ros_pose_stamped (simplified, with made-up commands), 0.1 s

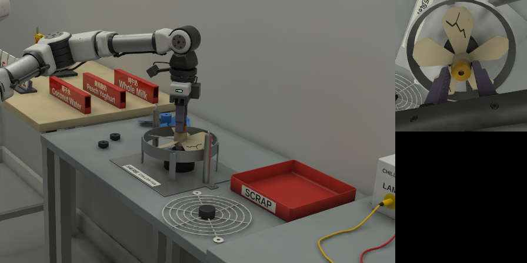R 684 -315 122, 0 0 -100, 91 43 0, 37. Camera -665 -1216 667, 80 50 -33, 55 -84 5
pose: {position: {x: 0.6843, y: -0.3148, z: 0.1221}, orientation: {x: -0.536, y: -0.844, z: 0.001, w: 0.001}}
gripper: {position: 0.0369}

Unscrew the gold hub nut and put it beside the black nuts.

pose: {position: {x: 0.6843, y: -0.3148, z: 0.1220}, orientation: {x: -0.535, y: -0.845, z: 0.001, w: 0.001}}
gripper: {position: 0.0179}
